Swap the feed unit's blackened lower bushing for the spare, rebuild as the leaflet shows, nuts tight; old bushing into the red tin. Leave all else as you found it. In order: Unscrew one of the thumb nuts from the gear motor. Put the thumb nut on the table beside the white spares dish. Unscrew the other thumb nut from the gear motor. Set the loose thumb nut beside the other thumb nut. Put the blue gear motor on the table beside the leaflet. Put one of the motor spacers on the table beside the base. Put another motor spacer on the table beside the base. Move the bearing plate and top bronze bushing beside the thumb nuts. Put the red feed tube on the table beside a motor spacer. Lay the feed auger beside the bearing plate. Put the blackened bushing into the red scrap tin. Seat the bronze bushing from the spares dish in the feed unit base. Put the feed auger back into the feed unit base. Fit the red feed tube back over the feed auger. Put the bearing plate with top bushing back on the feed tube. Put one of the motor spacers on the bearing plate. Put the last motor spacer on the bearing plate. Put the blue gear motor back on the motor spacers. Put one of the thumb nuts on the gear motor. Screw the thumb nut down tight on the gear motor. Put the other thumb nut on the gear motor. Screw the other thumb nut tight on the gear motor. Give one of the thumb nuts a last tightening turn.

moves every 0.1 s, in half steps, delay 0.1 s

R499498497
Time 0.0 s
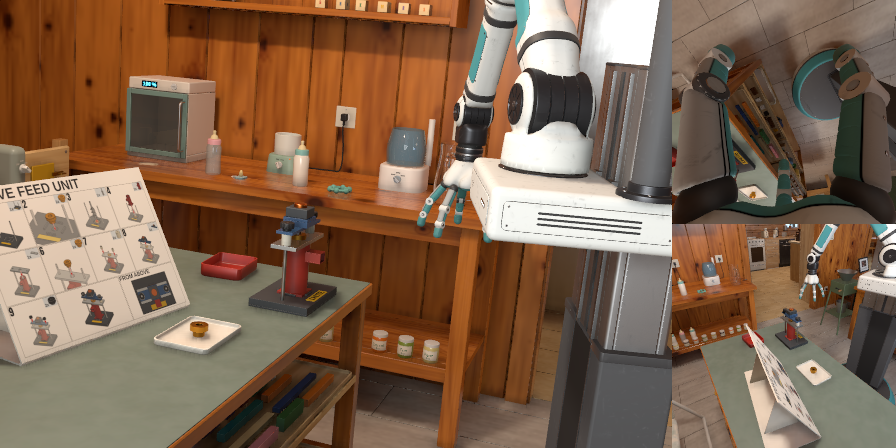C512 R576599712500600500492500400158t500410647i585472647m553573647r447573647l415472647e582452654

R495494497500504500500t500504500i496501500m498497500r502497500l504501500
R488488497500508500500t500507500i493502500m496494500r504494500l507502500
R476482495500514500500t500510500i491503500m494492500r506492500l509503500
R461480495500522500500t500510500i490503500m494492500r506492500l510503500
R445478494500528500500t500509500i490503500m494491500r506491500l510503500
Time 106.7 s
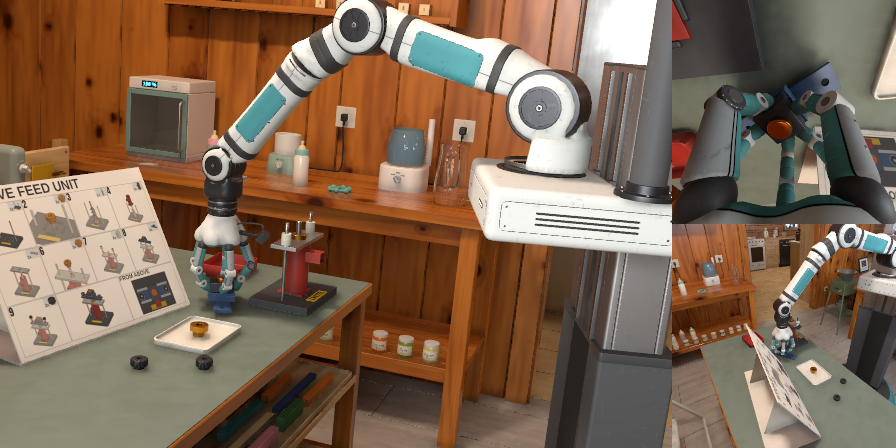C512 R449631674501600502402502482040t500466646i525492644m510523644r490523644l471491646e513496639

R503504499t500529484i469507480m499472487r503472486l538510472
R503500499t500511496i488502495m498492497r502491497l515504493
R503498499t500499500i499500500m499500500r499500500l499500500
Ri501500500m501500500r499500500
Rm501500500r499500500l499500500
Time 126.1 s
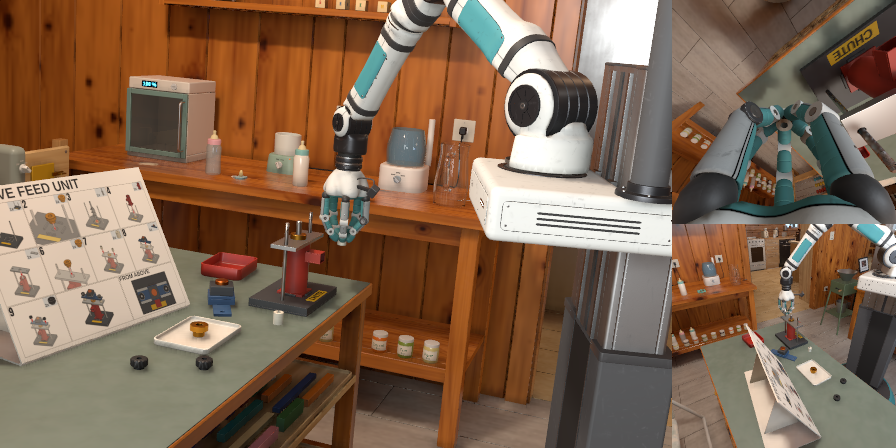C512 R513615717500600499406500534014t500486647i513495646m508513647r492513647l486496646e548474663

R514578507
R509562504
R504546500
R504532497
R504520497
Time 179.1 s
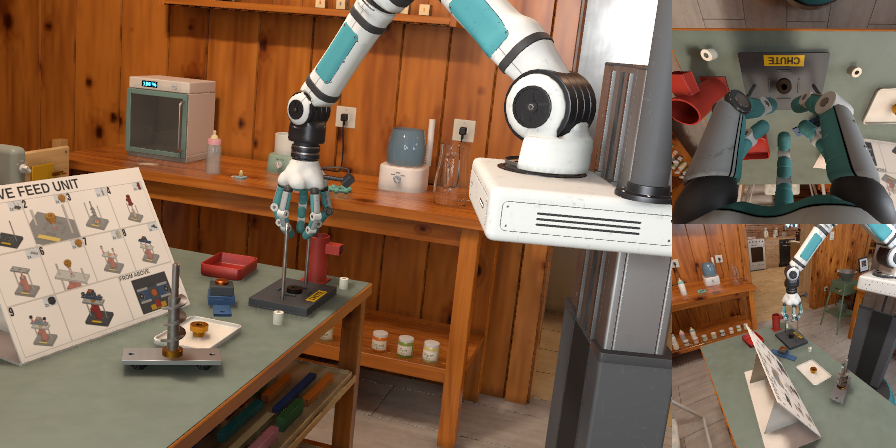C512 R488602689499600499404499472039t500473646i526492647m516522647r484522647l474491646e539463644

hold
hold
R501510498501500498500
R501522498
R501540498
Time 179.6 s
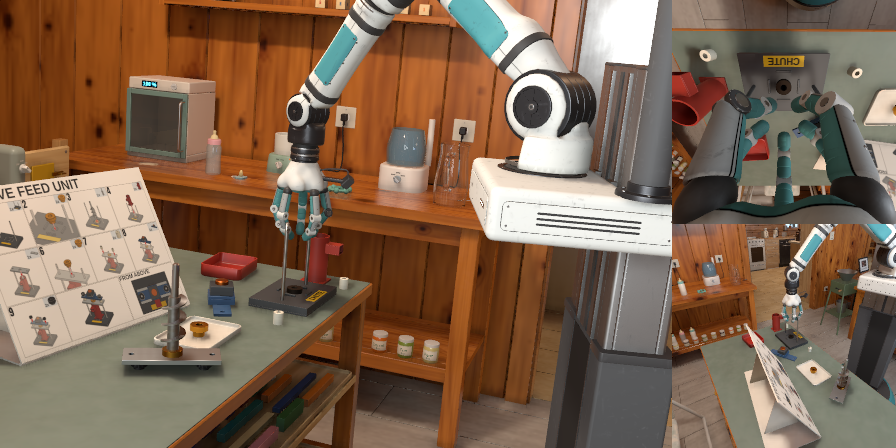C512 R488605689500600500404500472039t500473646i526492647m516522647r484522647l474491646e538465645

R501552498
R502560496
R501560498
R503560499
R503560499
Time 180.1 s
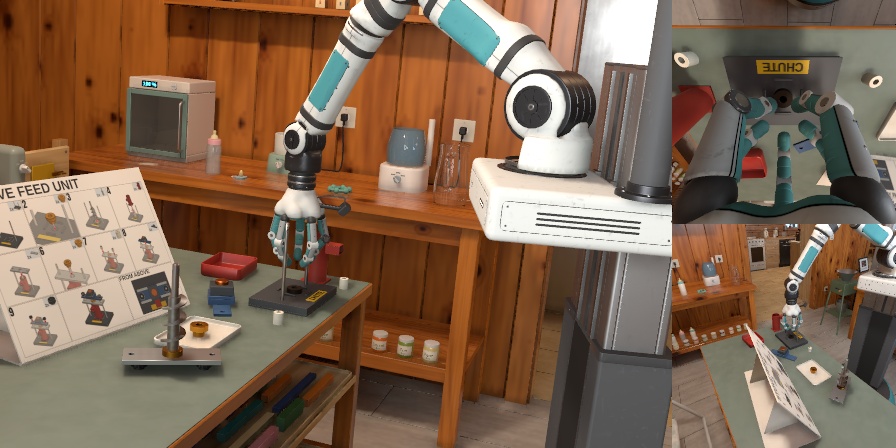C512 R488620689501600500404500472039t500473646i526492647m516522647r484522647l474491646e532475650

R503552499
R501544498
R503532499
R501522498
R501514498
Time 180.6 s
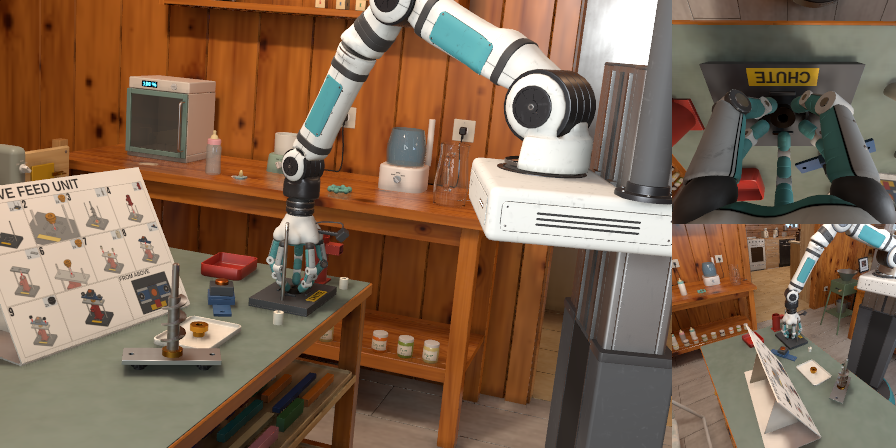C512 R488632689500600500404500472038t500473646i526492647m516522646r484522646l474491646e529483653

R503508499
R504506497
hold
Rm502502501r498502501
Rt500503500i497501500m500499501r501499501l502501501
Rt500506500i494502500m498496501r503496501l505502501
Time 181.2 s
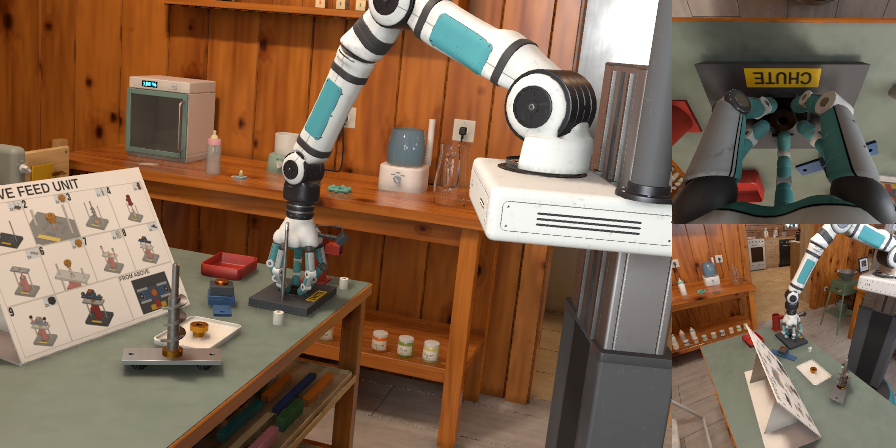C512 R488632689500600500404500472035t500473646i526492647m515520645r485520646l475492646e529483653

Rt500510500i491503500m496494501r505493501l508503500
Rt500504500i490503500m495493501r499501500l510503500
Rt500507496i491503495m495493495r505492494l510503495
Rt500514491i481506487m488484487r512482486l520506487
Rt500521486i473508479m484478479r517475480l528509479
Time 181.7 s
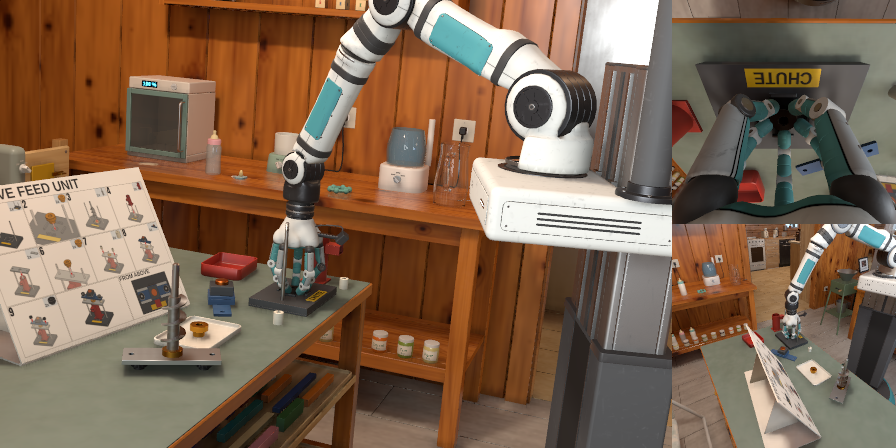C512 R488633689500600500404500472027t500477646i521494646m512517646r488518645l479493646e528484653

Rt500520488i474508482m485479482r516477483l527509481
R504500497t500519489i475507484l526509483
Ri476506484m486479484l526510483
hold
hold
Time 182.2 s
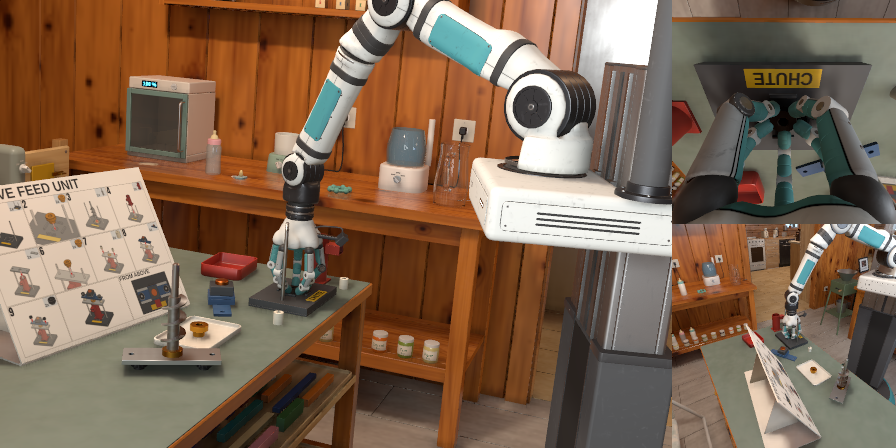C512 R488633689500600500404500472027t500478646i520495645m512517645r488518645l479493646e528484653

R504490497
R504480497
R501464498
R501448498
R501428498
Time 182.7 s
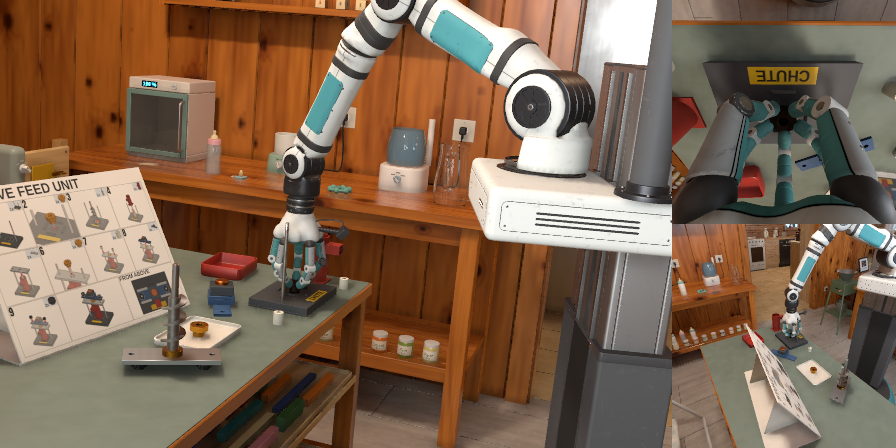C512 R488626689500600500404500472027t500478646i520495645m512517645r488518645l479493646e530479651

R503414499t500513493i482503490m489485489r510483490l518508489
R500410500t500515492i480503489m488484488r511482489l520509487
R501416498t500517491i477504487m486481486r512479487l523510485
R500430500t500519489i475506484m485479483r514477484l526510482
R497446501500500500500
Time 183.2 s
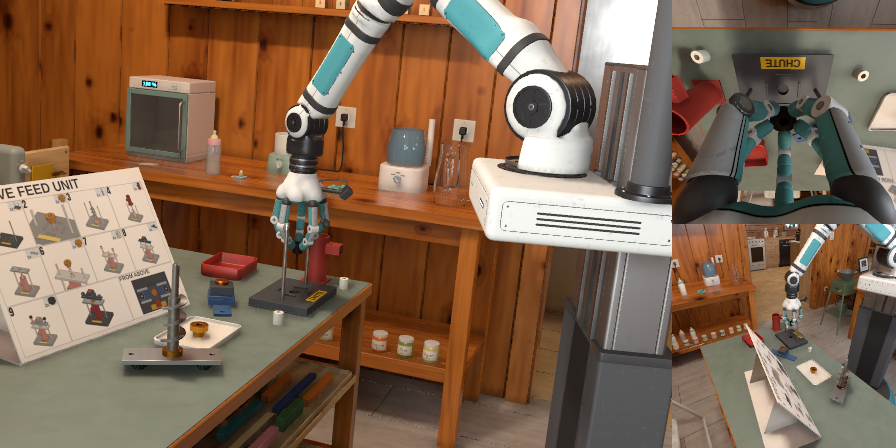C512 R488605688500600500404500472027t500478646i520494645m512517645r488518645l479493646e538465645

R482468505
R461486508502500501500l525511483
R439502517503500504500
R421512527505500504500
R415520539505500504500
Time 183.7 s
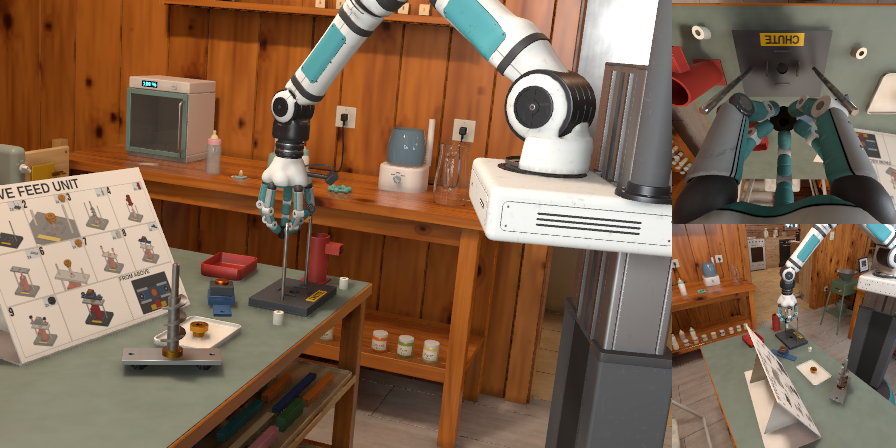C512 R475602693498600502404499472027t500478646i520494645m512517645r488517645l479493646e533469645

R414524550505500504500
R422528562504500506500
R434530573506500507500
R449532584506500507500
R462534590506500507500
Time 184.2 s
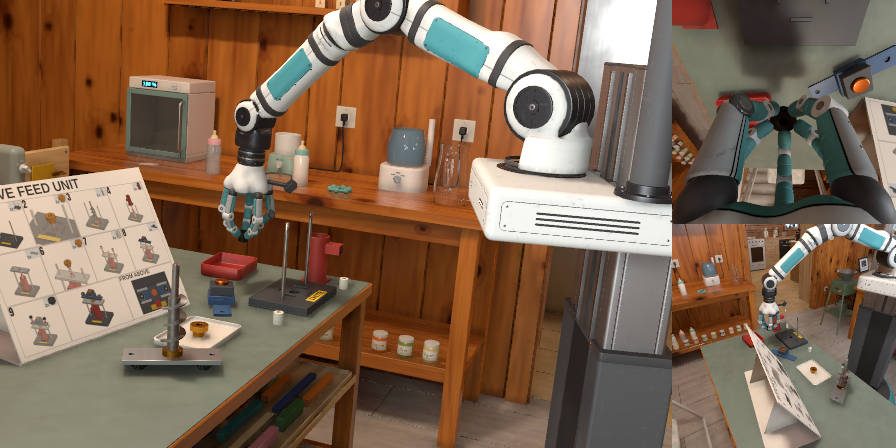C512 R455611711495600505404496472027t500478646i520494645m512517645r488517645l479493646e524491653

R475534590506500505500
R486530582506500505500
R494524564
R499520548503500504500i475505485m484480484r513477485
R499514530503500504500
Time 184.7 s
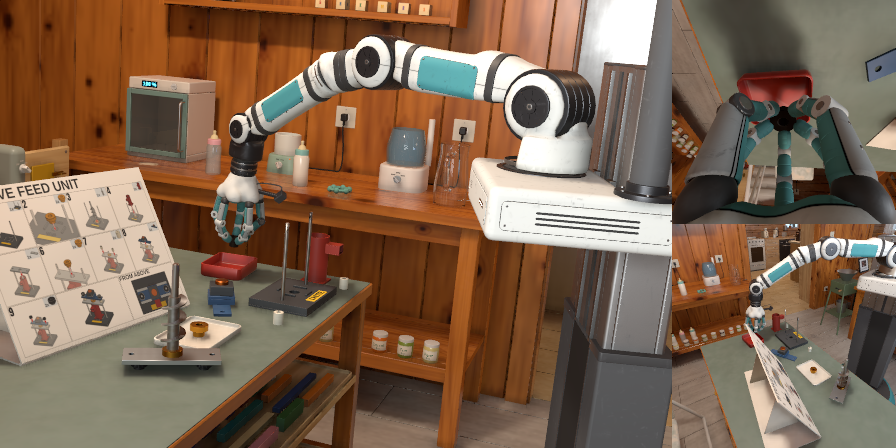C512 R450619731491599508404494472027t500478646i520494645m512517645r488517645l479493646e524515661

R500510518
R502508510
R502506505
R502502501502500501500
hold
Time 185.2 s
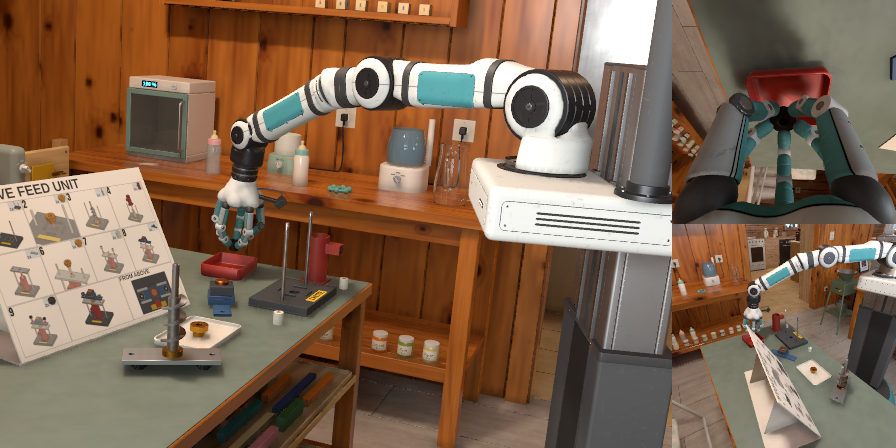C512 R450622734490599509404494472027t500478646i520494645m511517645r488517645l479493646e525521662

hold
hold
R501496498
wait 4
Ri476504485m485479483r513476484l525512482
R502496496
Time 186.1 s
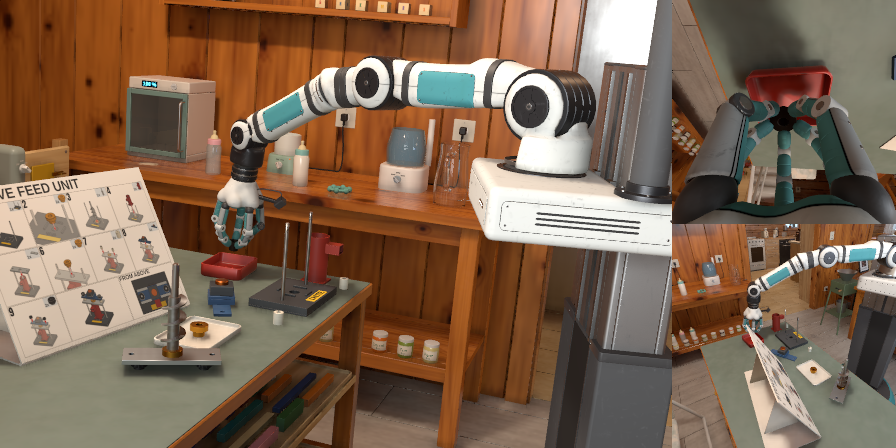C512 R450622734490599510404493472027t500478646i520494645m511517645r488517645l479493646e525521662

hold
hold
hold
R498502495503500504500
R494512493506500507500
R495524491507500508500
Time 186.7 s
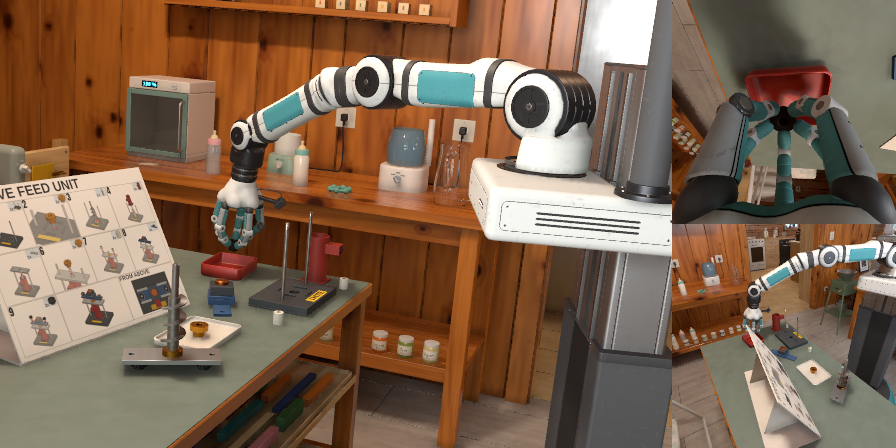C512 R449622733489599511404492472027t500478646i520494645m512516645r488517645l479493646e524519661

R497536492506500507500
R498534495
R501528498
R501518498502500501500
R504512497t500515492i482503490m488484488r510482489l520509488
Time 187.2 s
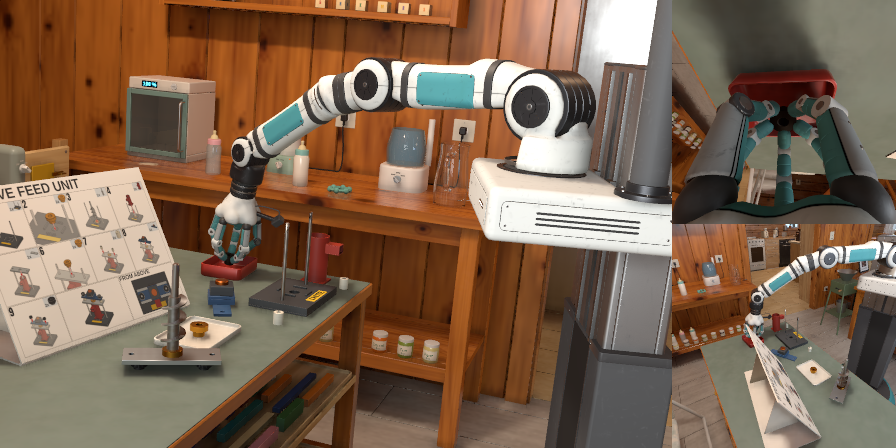C512 R448631732485598514405490471027t500478646i520494645m512516645r488517645l479493646e524524661

R501504498t500505498i493501497m496494497r503493497l507503497
Rt500499500i501500500m500501500r500500501l499500500
Rr500501500
Rt500500499m500500499r500500499
Rt500500499i500500499m500500499r500500499l500500499
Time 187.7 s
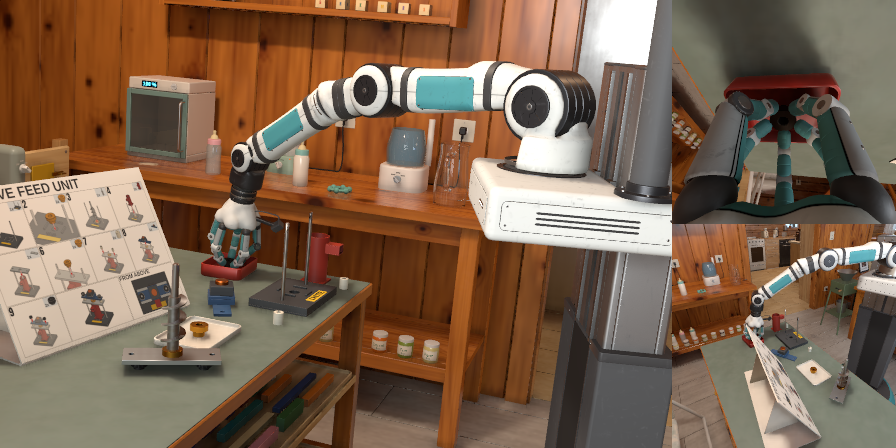C512 R448633732485598514405490471031t500475646i522493646m513518645r487519646l477492647e524525661

Rt500498499i502499499m502502499r498502499l498499499
Rt500497500i503499500l497499500
Ri503498500m502503500r498503500l497499500
Ri503499501m502503502r498502501
Rt500499501i502499501r498502501
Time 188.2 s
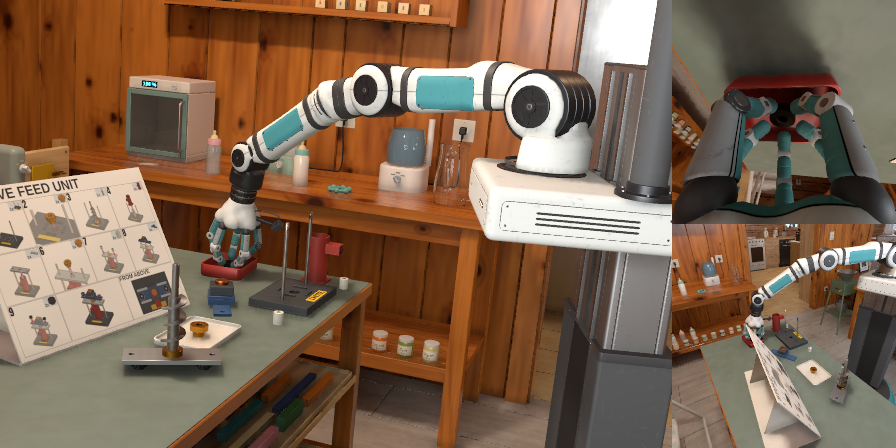C512 R448633732485598514405490471038t500472646i526492646m515522645r484522646l474491646e524525661

Rt500499501i502499501m502502502l499500501
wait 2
R504488497
R504476497t500501500i499500500r500500501l501500500
R503460495
R502450487498500499500
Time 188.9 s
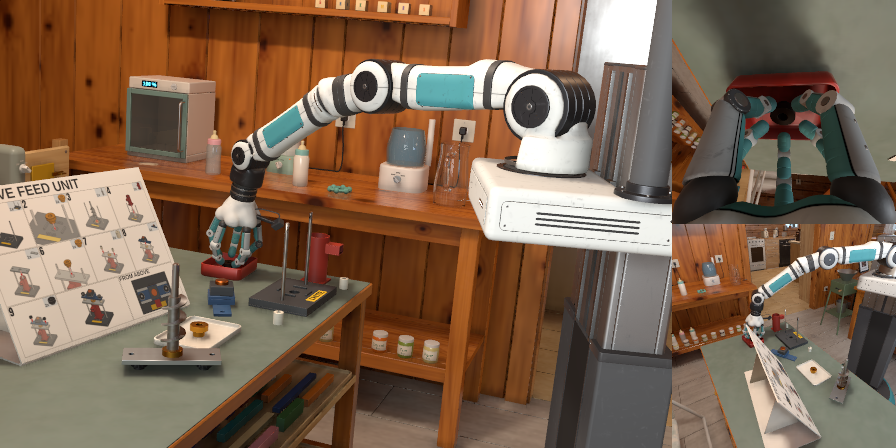C512 R448630732485598514405489471040t500472647i527491646m517523647r483523647l473491647e524520661

R501442465
R500444440497500496500
R499452413495500496500
R498466397495500496500
R500480389495500496500
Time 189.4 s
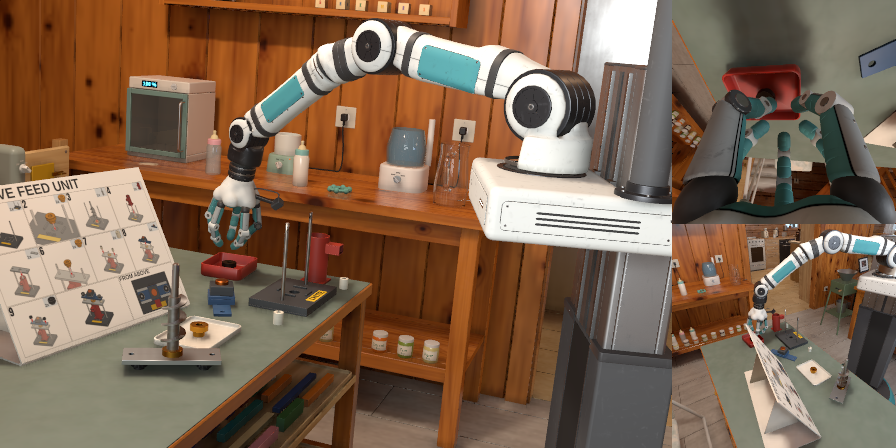C512 R448617718487598512405491472040t500472647i526491646m517523647r483523647l474491647e522498654

R500488387496500494500
R500496387496500494500
R498500388495500496500
R500504389494500495500
R500506389494500495500
